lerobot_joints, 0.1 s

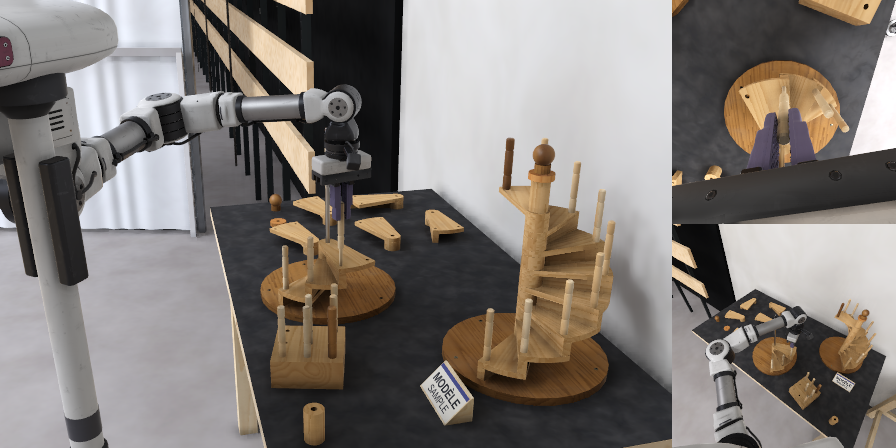R joints -13 96 85 89 84 96 48, 713 -290 240, 0 1 -100, -82 57 0, 12. Torso joints 684. Base. Camera -509 -901 746, 83 42 -36, 45 -89 0
{"j1.pos": -13.4, "j2.pos": 96.0, "j3.pos": 84.6, "j4.pos": 89.5, "j5.pos": 84.2, "j6.pos": 96.0, "j7.pos": 48.1, "grip.pos": 11, "t1.pos": 683.7, "forward.pos": 0.0, "left.pos": 0.0, "turn_left.pos": 0.0}

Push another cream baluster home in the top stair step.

{"j1.pos": -13.6, "j2.pos": 94.4, "j3.pos": 86.2, "j4.pos": 90.1, "j5.pos": 85.8, "j6.pos": 94.3, "j7.pos": 47.9, "grip.pos": 0, "t1.pos": 683.7, "forward.pos": 0.0, "left.pos": 0.1, "turn_left.pos": 0.0}
